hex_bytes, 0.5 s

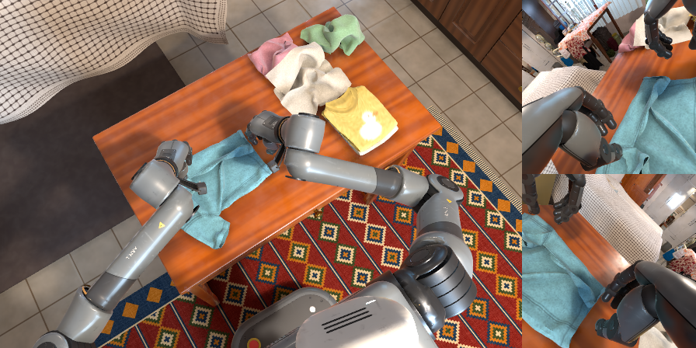R -4 973 455, 0 100 1, -71 -1 71, 26, tips 17 26 123, 25 68 124, 6 68 124, -14 68 121. L -196 962 385, 0 100 1, -2 1 -100, 22, tips 17 -27 124, 25 -66 124, 6 -66 125, -14 -66 121. Base. Camera 1834, -1 93 36, 100 1 0

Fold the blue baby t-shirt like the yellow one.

7E862C7E0800800800BB28008008008008008008008008008008008008046637D88027FEA98C50800800800800800800800800800800800800800800800
